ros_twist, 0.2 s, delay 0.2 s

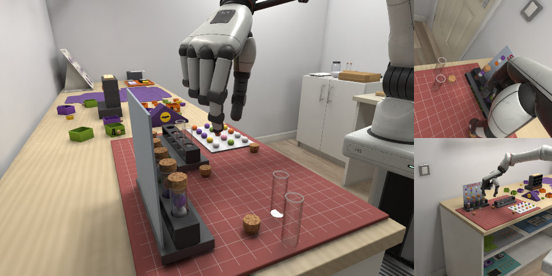R 728 -47 154, 0 -1 -100, 90 44 0, 33, tips 21 29 177, 21 104 178, 9 62 105, -14 58 93, -30 56 83. Camera 1007 302 277, -52 -78 -35, -83 56 -2

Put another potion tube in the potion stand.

twist: {linear: {x: -0.019, y: 0.199, z: -0.029}, angular: {x: 0.01, y: -0.05, z: 0.03}}
gripper: {position: 0.033}
thumb: {thumb_x: 0.000, thumb_y: 0.000, thumb_z: 0.000}
index: {index_x: 0.000, index_y: 0.000, index_z: 0.000}
middle: {middle_x: 0.000, middle_y: 0.000, middle_z: 0.000}
ring: {ring_x: 0.000, ring_y: 0.000, ring_z: 0.000}
little: {little_x: 0.000, little_y: 0.000, little_z: 0.000}
